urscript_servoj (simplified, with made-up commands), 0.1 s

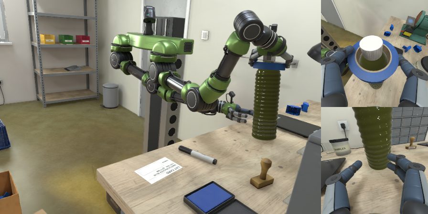R joints -95 70 23 88 -25 2, -6 723 213, 18 98 3, 98 -18 0, 57, tips 0 -38 145, 12 37 146, -12 36 146. L joints 77 79 75 -71 -108 141, 7 766 447, -77 -33 -54, -39 92 0, 99, tips 0 59 146, 12 -54 147, -12 -61 147. Torso joints 323. Camera 889 1208 550, -60 -73 -32, -78 62 6
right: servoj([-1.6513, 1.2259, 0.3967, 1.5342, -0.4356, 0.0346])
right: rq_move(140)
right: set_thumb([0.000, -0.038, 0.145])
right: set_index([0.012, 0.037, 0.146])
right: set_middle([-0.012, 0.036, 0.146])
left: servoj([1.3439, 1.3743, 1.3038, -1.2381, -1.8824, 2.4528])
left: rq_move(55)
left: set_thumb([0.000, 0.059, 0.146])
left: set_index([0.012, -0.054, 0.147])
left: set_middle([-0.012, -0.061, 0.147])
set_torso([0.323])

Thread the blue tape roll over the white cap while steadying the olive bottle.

right: servoj([-1.6514, 1.2251, 0.3981, 1.5336, -0.4356, 0.0352])
right: rq_move(139)
left: servoj([1.3438, 1.3814, 1.2945, -1.2370, -1.8815, 2.4544])
left: rq_move(85)
left: set_thumb([0.000, 0.047, 0.147])
left: set_index([0.012, -0.052, 0.147])
left: set_middle([-0.012, -0.043, 0.149])
